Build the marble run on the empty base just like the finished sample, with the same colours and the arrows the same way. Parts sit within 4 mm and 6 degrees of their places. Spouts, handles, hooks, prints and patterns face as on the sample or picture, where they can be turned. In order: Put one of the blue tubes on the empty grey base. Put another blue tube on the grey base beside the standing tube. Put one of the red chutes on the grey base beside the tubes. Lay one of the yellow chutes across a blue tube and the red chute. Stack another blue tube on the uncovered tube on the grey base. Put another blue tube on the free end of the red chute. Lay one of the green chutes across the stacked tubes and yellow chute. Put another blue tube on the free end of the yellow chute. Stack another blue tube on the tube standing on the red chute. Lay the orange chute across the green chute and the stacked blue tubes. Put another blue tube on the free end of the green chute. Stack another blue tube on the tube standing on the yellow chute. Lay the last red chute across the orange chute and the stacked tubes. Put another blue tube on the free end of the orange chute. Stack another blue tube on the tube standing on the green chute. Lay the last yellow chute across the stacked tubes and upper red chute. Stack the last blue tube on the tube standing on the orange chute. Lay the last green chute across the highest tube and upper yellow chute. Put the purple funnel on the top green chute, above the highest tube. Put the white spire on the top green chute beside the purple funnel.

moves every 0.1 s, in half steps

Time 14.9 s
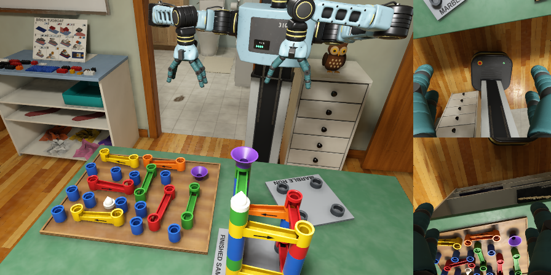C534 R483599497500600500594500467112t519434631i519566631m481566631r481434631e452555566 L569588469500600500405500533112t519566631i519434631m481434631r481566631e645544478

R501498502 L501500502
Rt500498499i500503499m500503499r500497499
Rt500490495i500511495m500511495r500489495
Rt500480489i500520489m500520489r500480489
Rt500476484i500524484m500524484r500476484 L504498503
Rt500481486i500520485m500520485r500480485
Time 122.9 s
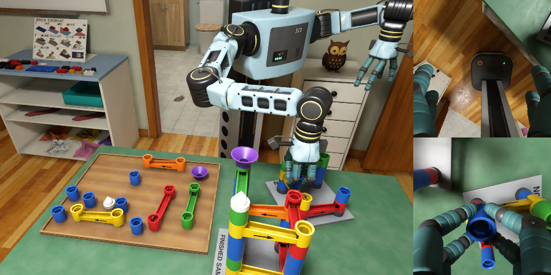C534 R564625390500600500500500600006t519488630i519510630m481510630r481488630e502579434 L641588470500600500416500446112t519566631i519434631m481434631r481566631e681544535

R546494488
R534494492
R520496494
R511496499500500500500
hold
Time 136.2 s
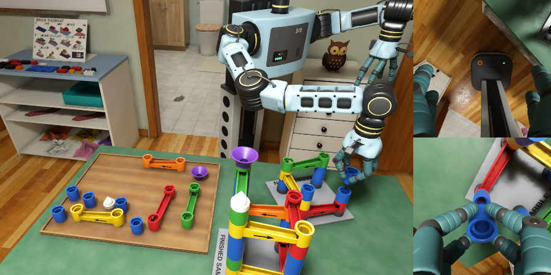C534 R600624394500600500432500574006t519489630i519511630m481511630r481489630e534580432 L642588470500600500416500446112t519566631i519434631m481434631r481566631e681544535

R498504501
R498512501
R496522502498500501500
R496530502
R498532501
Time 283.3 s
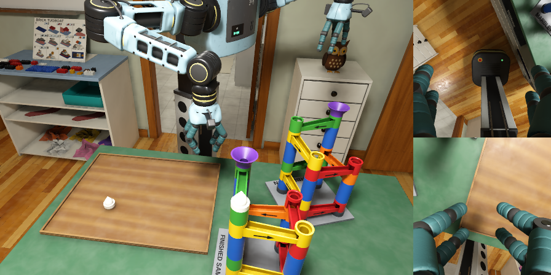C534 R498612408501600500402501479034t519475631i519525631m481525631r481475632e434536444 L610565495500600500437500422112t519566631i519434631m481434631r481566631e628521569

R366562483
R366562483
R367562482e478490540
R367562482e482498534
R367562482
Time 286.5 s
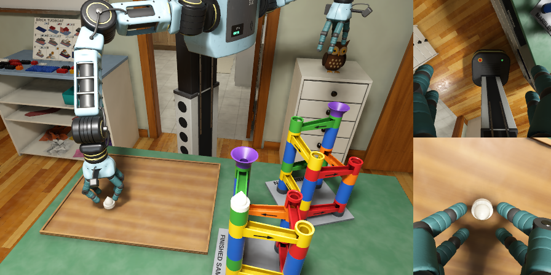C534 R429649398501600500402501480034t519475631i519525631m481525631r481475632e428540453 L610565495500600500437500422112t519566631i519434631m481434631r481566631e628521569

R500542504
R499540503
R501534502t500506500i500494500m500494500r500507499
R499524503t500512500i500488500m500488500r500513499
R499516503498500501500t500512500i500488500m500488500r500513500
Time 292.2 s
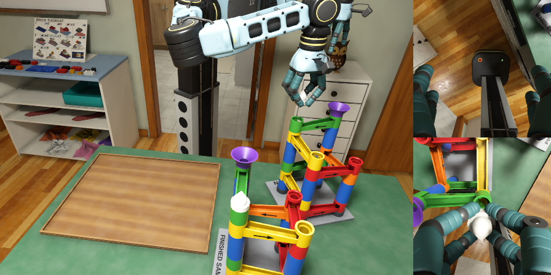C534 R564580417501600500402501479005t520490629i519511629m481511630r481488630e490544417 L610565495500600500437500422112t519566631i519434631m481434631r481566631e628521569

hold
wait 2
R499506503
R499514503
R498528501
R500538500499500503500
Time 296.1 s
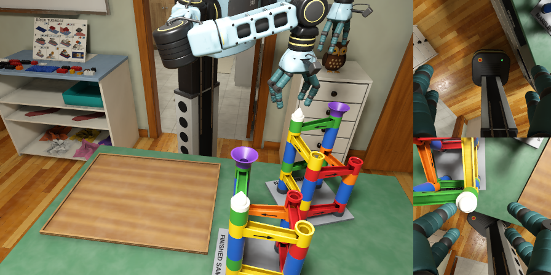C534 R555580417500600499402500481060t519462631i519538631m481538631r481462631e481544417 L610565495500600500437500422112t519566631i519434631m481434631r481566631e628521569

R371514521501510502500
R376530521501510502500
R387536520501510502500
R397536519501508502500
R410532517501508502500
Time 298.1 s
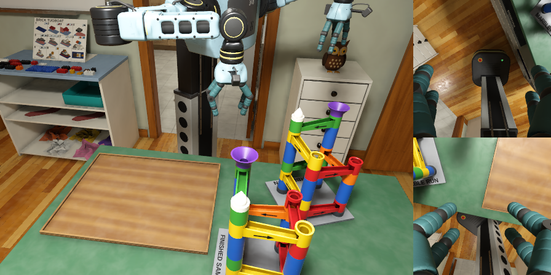C534 R517590423500600500400499491060t519462631i519538631m481538631r481462631e442538435 L610565495500600500437500422112t519566631i519434631m481434631r481566631e628521569

done
